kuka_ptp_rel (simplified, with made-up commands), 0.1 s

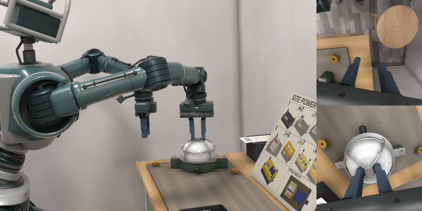R joints 104 12 -111 66 -70 79 166, 555 -58 117, 1 0 -100, -90 44 0, 24. L joints 103 38 -104 110 97 -81 43, 424 135 106, 1 0 -100, 44 90 0, 37. Torso joints 310. Base. Camera -58 -1662 545, 28 94 -18, 95 -29 -5

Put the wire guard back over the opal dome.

R: PTP_REL {A1 -0.06, A2 -0.01, A3 -0.07, A4 0.07, A5 -0.12, A6 -0.16, A7 0.09}
R: GRIP(36.2)
